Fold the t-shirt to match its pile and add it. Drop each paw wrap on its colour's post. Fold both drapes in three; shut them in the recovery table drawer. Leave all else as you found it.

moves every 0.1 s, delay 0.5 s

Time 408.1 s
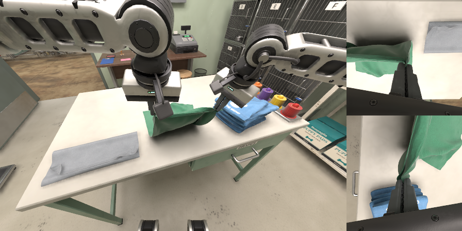C543 R543568330492595529433473570002e611524283 L490558313491595529401492493002e423505297 E500543

R506518485494504500500 L505518485495500499500
R505513488496504500500 L504514488496500499500
R503509491497503499500 L502510491497500499500
R502505496 L501505495
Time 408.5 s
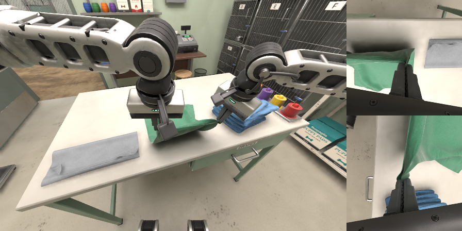C543 R546576323494597521438479575002e614527280 L492566305493597521400494493002e424509299 E500543

hold
L500500500
hold
hold
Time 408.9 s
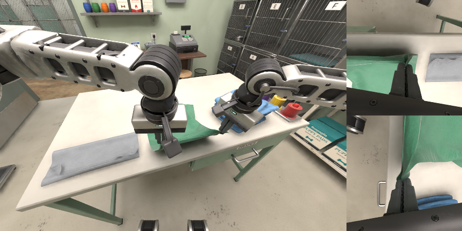C543 R548583317495599515442485580002e616529278 L494573300494599515400495493002e426514301 E500543

R501499496498500499500 L500500496498500499500
R501499490495500498500 L500500492495500498500
R501499485492500497500e499494502 L500500488492500497500
R502498482490500497500 L501499486490500497500e494504499
R503498480490500497500 L502499485489500497500
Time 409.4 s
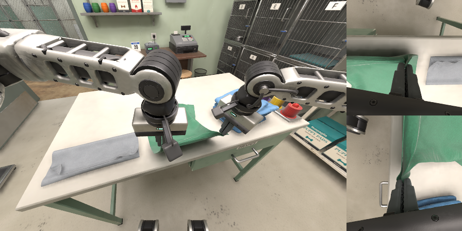C543 R548584316495599514442486581002e616530278 L494574299495599514400496494002e426515302 E500543

R503498480490500496500 L502500485490500497500
R502499484491500497500 L500501488492500497500
R501499490494500498500 L500500492495500498500
R501500495497500499500 L500500495497500499500
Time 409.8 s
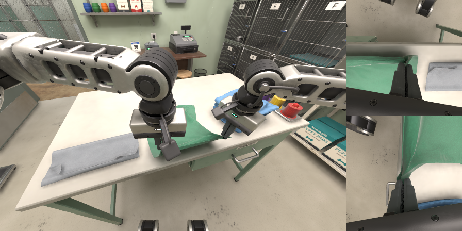C543 R548583312498600505442495581002e615528279 L494574295498600505400499494002e424516301 E500543

hold
L500500500
R500500500
L500499501
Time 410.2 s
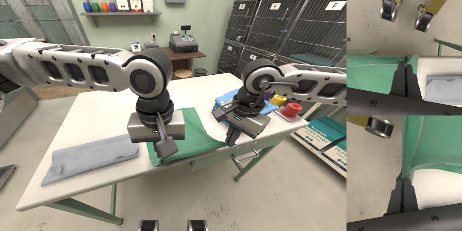C543 R549582304502600492442508581002e614527280 L495574289503600492400502494002e422519301 E500543

R499499505498501499500 L498499505498499500500
R497499511497502498500 L497499509495498499500
R495499517495503497500 L495499514493497498500
R494499520494504497500 L494499518492497498500
R494499520494505497500 L494499518491496498500
R494500519494505497500 L494500518491496498500
